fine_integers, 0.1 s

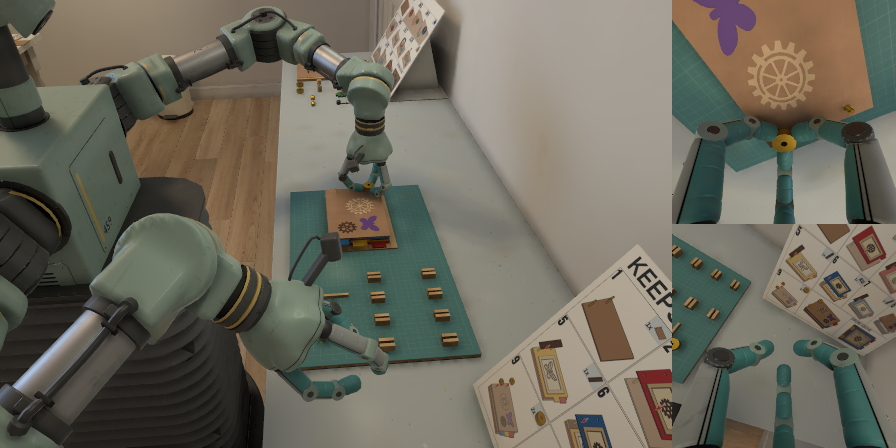R 480 -353 183, 70 1 -71, 0 -100 -1, 27, tips 0 -22 146, 18 10 146, -19 11 146. L 559 199 37, 1 2 -100, -100 -4 -1, 19, tips 0 18 132, 15 -8 132, -16 -8 132. Base. Camera 442 -667 626, 4 79 -62, 100 -7 -2
48047,-35301,18258,-29003,4,-11928,2694,0,-2176,14625,1841,1043,14629,-1868,1062,14641,55930,19917,3713,-22497,21657,143,1906,0,1783,13187,1512,-768,13181,-1587,-806,13186,0,0,0

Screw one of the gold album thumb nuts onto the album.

48054,-35281,18253,-29004,4,-11925,2694,0,-2226,14621,1767,1046,14610,-1820,1072,14637,55915,19905,3654,-25008,19004,-7,2099,0,1934,13187,1666,-823,13184,-1742,-858,13188,5,-11,-2
